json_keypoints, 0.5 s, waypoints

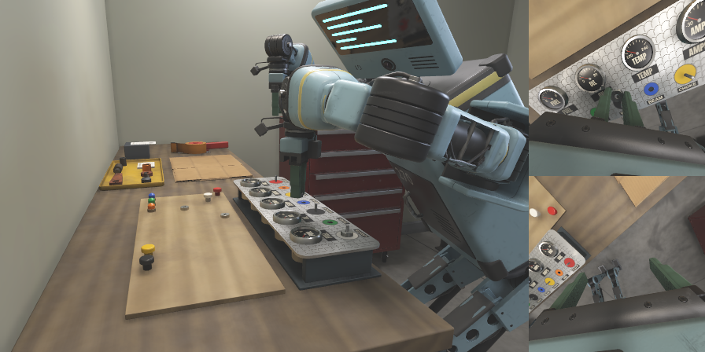R 448 -324 1077, 0 0 -100, -22 -98 0, 110. L 440 146 932, 1 0 -100, -44 -90 -1, 20. Base. Camera 544 912 1152, -4 -97 -24, -100 4 0
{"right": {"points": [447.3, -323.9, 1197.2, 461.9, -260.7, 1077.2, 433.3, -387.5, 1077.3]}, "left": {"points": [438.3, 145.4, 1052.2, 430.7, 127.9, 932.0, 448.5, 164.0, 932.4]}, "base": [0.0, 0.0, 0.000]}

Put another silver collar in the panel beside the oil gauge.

{"right": {"points": [447.3, -323.9, 1196.9, 461.9, -260.7, 1076.9, 433.3, -387.5, 1077.0]}, "left": {"points": [396.5, 144.2, 1043.9, 392.4, 135.5, 923.8, 401.2, 153.6, 923.9]}}
